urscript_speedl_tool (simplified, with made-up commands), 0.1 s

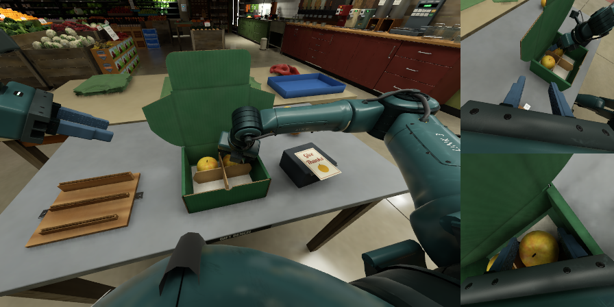R 14 371 372, -10 91 41, 97 18 -16, 73. L -262 180 264, 59 67 46, 62 0 -79, 44. Base. Head -13 43. Camera 415, 0 68 73, 100 0 0

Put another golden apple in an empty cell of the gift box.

right: speedl(in_tool([0.016, -0.005, -0.035, 0.00, 0.00, 0.00]), a=5)
right: rq_move(87)
left: speedl(in_tool([0.000, 0.000, 0.000, 0.00, 0.00, 0.00]), a=5)
left: rq_move(153)
set_base([0.000, 0.000, 0.00])
set_head([0.00, 0.00])
